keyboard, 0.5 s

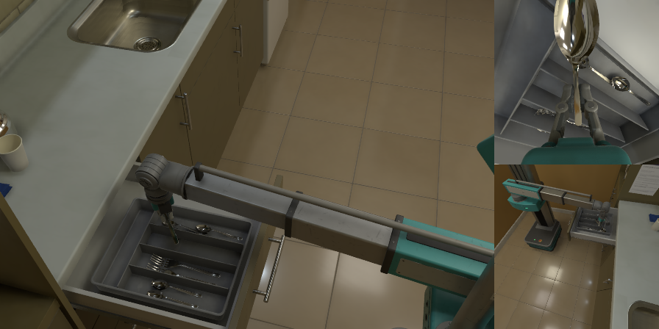R -253 1132 823, 2 100 3, 91 -3 40, 7. Camera 1210, -2 75 66, 100 3 0

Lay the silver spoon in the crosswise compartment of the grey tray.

> a56 s30 k1 e21 j1 x7
